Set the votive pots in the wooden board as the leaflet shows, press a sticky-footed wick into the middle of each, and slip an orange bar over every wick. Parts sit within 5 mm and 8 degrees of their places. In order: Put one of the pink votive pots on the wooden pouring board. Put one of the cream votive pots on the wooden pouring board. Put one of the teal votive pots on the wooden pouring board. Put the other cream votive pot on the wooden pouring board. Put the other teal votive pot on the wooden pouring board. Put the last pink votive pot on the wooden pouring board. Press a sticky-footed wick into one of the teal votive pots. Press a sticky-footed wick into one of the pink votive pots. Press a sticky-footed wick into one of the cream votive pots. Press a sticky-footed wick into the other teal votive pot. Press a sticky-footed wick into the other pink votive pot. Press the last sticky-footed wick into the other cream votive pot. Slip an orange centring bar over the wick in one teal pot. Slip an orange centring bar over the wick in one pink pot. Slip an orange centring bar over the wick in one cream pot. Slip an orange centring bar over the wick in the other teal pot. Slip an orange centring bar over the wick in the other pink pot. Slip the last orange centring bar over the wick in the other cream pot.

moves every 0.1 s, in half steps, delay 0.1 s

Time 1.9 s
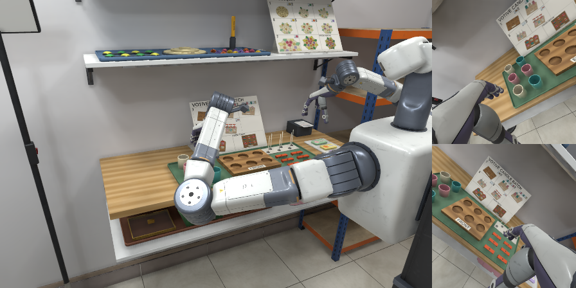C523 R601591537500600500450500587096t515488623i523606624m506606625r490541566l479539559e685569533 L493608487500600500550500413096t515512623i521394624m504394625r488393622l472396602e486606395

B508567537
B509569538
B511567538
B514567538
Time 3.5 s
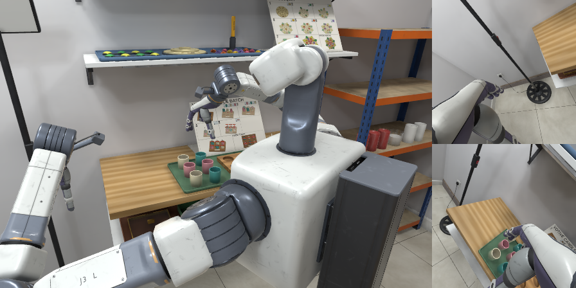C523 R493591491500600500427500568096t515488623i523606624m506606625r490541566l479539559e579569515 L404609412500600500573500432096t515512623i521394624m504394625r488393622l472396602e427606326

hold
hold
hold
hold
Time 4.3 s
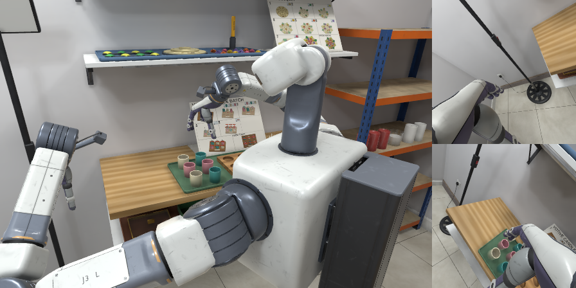C523 R493591492500600500427500568096t515490624i523602625m506604625r490541566l479539559e580569515 L405608412500600500573500432096t515512623i521394624m504394625r488393622l472396602e427606326

R504534570500494500500t500505500m500495500
R505542584500494500500t500504500m500495500
R506548593500494500500t500504500i500498500m500498500r500500499
R505554596501494502500t500510501i499495501m500496500r500500498l500500498
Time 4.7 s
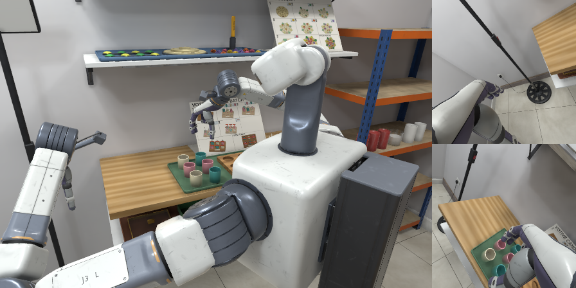C523 R494599508501600500424501565073t515503624i524590625m506591625r490541566l479539559e590576516 L405608412500600500573500432096t515512623i521394624m504394625r488393622l472396602e427606326

R505556596501494502500t500501500i499500500m500499500r500499500l501500500
R504558594501494502500i500502500r500500501l500500501
R504560594500494500500
R505564591500494500500
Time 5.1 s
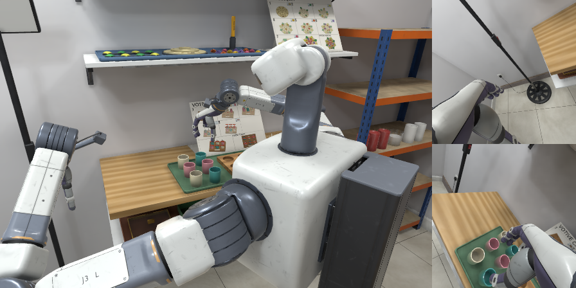C523 R495611527500600500421500562069t515505625i523589626m506589625r490540566l479539560e596582515 L405608412500600500573500432096t515512623i521394624m504394625r488393622l472396602e427606326

R504568587501494502500
R505574581501494502500
R503578575501494502500
R503580564501494502500
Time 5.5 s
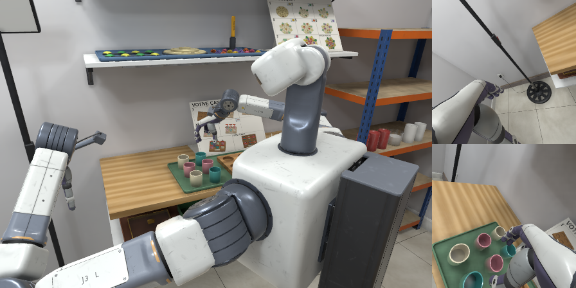C523 R496623543500600500419501558070t515505624i524589626m506590625r490540567l478539560e597586515 L405608412500600500573500432096t515512623i521394624m504394625r488393622l472396602e427606326

R502582552
R501576536500496500500
R500564522500496500500
R501546509
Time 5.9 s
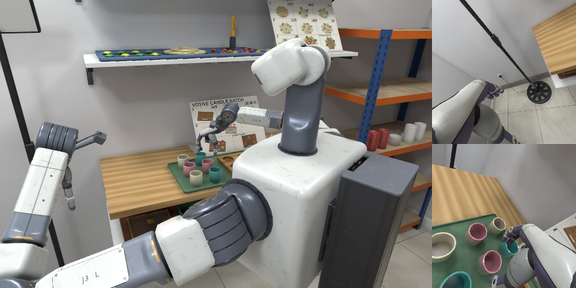C523 R497641555500600499416501555070t515505624i524589626m506590625r490540567l478539560e595593514 L405608412500600499573500432096t515512623i521394624m504394625r488393622l472396602e427606326

R501532502
R500516500
hold
hold
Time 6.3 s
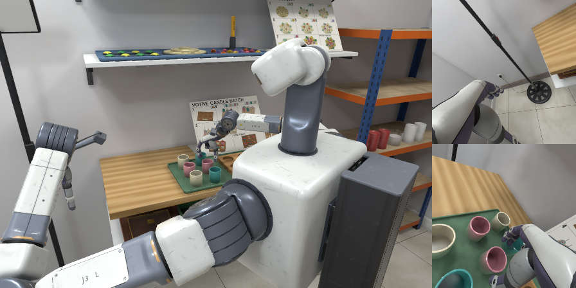C523 R497647556500600499416500555070t515505624i524589626m506590625r490540567l478539560e595595514 L405608412500600500573500432096t515512623i521394624m504394625r488393622l472396602e427606326

hold
R497522499502500499500t500512500i500489500m500488500
R497544499e494508499
R497546499t500511500i500489500m500488500
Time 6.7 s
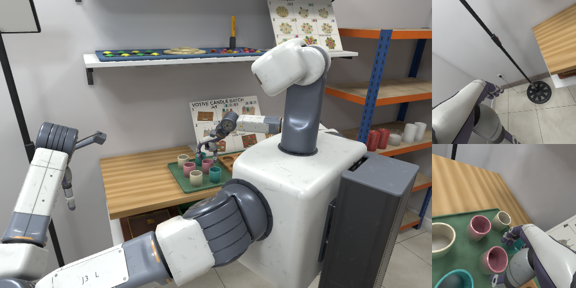C523 R497650556500600500416500555058t515510625i524584626m506583626r490540567l478539560e595595514 L405608412500600500573500432096t515512623i521394624m504394625r488393622l472396602e427606326

R498528501t500500499i500500499m500500499r500500499
R500514500t501507499i500499499m500499499r500500498l501500498
Rt501516498i499496499m500495498r500500497
R500502500t501520497i499492499m500491498r500500497l501500497
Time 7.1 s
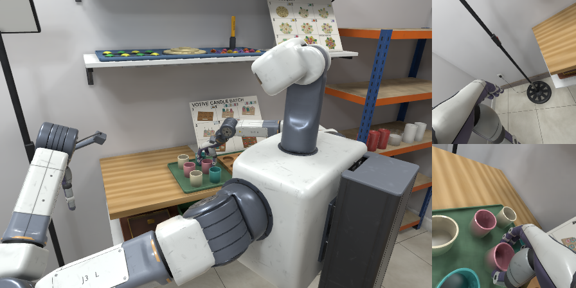C523 R497655556500600500416500555048t515516624i524579625m506579625r490540565l479539558e594597514 L405608412500600500573500432096t515512623i521394624m504394625r488393622l472396602e427605326

Ri499491499r500500497
Rt501520497i499488499m500487498r500500497l501500497
Rr500500497
Rt501520496r500500497l500501498
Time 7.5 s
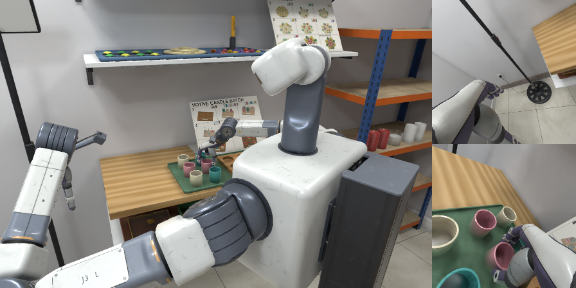C523 R497655556500600500416500555046t515516624i524578625m506578625r490540562l479539556e594597514 L405608412500600500573500432096t515512623i521394624m504394625r488393622l472396602e427605326

R505494504t501521496m500489497r500500497l500500498
R513478508500502500500
R528464520501510502500r499501498l500501498
R546458531501518502500
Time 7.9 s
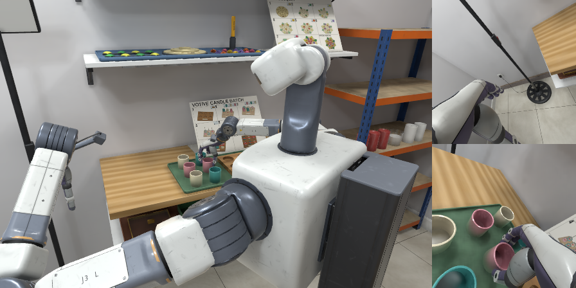C523 R499651557500600500418500557046t515516624i524577625m506577625r490540558l479540553e596595514 L404609412500600499573500432096t515512623i521394624m504394625r488393622l472396602e427605326

R568460546500524500500
R582466555500524500500r500501499l500501499
R592474563500524500500
R597482567500526500500
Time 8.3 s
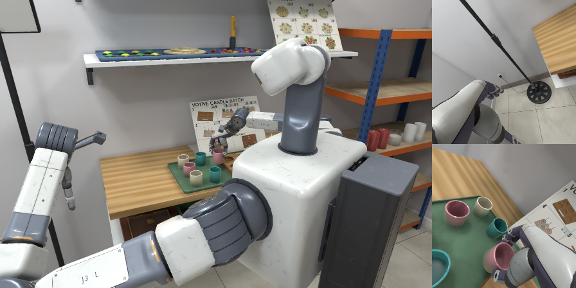C523 R513645566500600501427500568046t515516624i524577625m506577625r490541557l478541552e603592513 L405608412500600500573500432096t515512623i521394624m504394625r488393622l472396602e427605326

R596488565500526500500r500501499
R597492567500526500500
R596496565500524500500
R597498567500526500500
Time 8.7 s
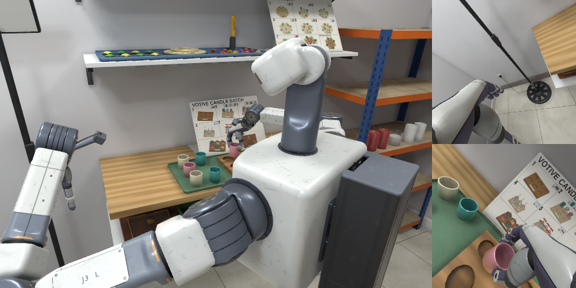C523 R535643581500600500442500582046t515516624i524577625m506577625r490542556l478541551e614590510 L405608412500600500573500432096t515512623i521394624m504394625r488393622l472396602e427605326

R595502563500526500500
R591506561500526500500
R581512554502522499500
R568516546502518499500
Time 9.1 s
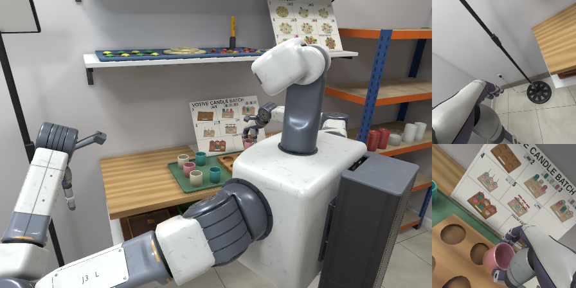C523 R554644594500600500458500591046t515516624i524577625m506577625r490542556l478541551e617590508 L405608412500600500573500432096t515512623i521394624m504394625r488393622l472396602e427605326

R547520533500512500500
R529520521
R514516510
hold
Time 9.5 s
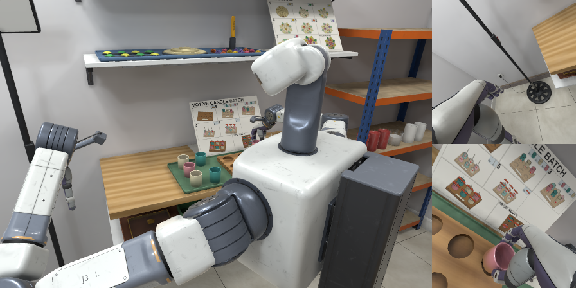C523 R561648599500600500462500593046t515516624i524577625m506577625r490542556l478541551e617591508 L405608412500600500573500432096t515512623i521394624m504394625r488393622l472396602e427605326

hold
hold
R502502499
R502506496501500497500
R502514496
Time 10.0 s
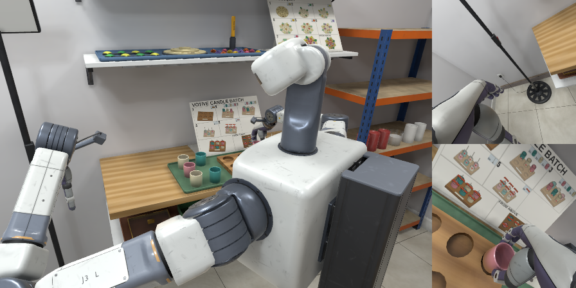C523 R561648599500600500462500593046t515516624i524577625m506577625r490542556l478541551e617591508 L405608412500600500573500432096t515512623i521394624m504394625r488393622l472396602e427605326

R502520499
R500520500
R500516500
hold
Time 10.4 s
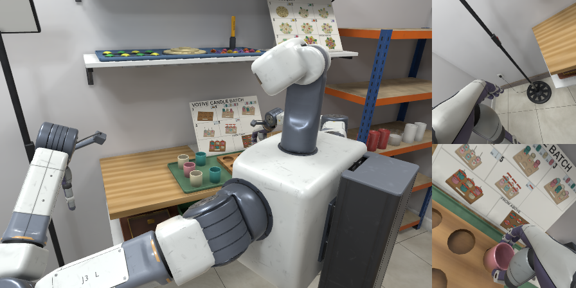C523 R562652598501600500462500593046t515516624i524577625m506577625r490542556l478541551e617592508 L405608412500600500573500432096t515512623i521394624m504394625r488393622l472396602e427605326

hold
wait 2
Rt500511499i499495500m500494499
R500498500t500501500i500500501m500499500
R500496500t500498500i500502500m500502500
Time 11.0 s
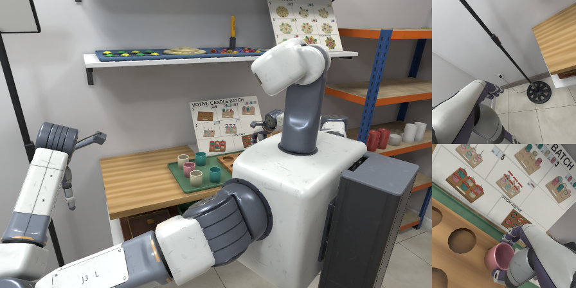C523 R562653598501600500462500593047t515515624i524578625m506578625r490542556l478541551e617592508 L405608412500600500573500432096t515512623i521394624m504394625r488393622l472396602e427605326

R500492500t500496500i500504500m500504500
R497476499t500490500i500510500m500510500r500499502l500499502
R491464497498498501500t500489500i500510500m500510500r500497503l500499504
R468462488498494501500t500493500r500499506l500499503
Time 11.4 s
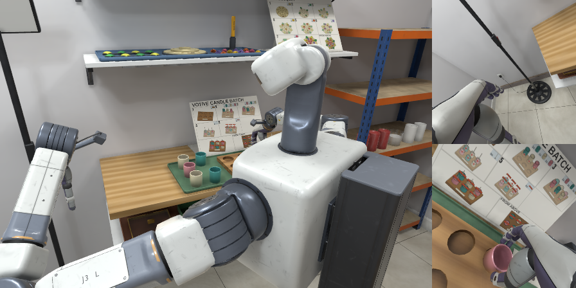C523 R561648598501600500462500593066t515506625i524587626m506587626r490541558l478540553e617591508 L405608412500600500573500432096t515512623i521394624m504394625r488393622l472396602e427605326

R439468479500492500500t500498500r500499504l501499505e484488509
R411476469500492500500
R396484465500492500500r500500502l501499504
R391494461500492500500r500500502l500500502
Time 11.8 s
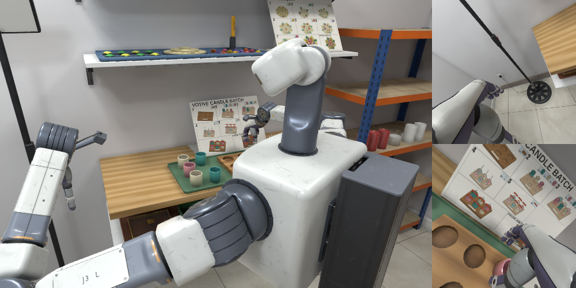C523 R545643593500600500457500590071t515504625i524590626m506590625r490540563l479539558e612590510 L405608412500600499573500432096t515512623i521394624m504394625r488393622l472396602e427606326

R389498462500492500500r500500502
R391500461500490500500r500500502
R391500461500490500500r500500502
R391500461500492500500
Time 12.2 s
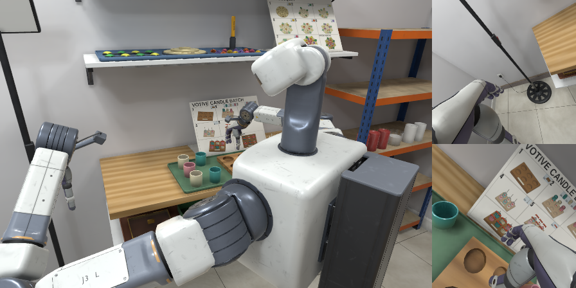C523 R525643586500600500452500588071t515504625i524590626m506590625r490540565l479539559e604591513 L405608412500600499573500432096t515512623i521394624m504394625r488393622l472396602e427606326

R389500462500492500500
R389500462500492500500
R391500461500492500500
R391500461500490500500
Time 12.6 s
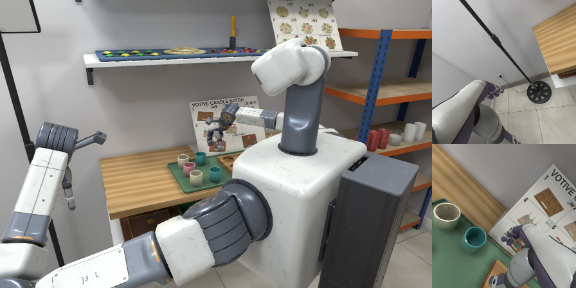C523 R500643577501600500446500584071t515504625i524590626m506590625r490540566l479539559e585593515 L405608412500600499573500432096t515512623i521394624m504394625r488393622l472396602e427606326

R392500463501490502500
R395502463501492502500
R401506466500492500500
R416510470500494500500
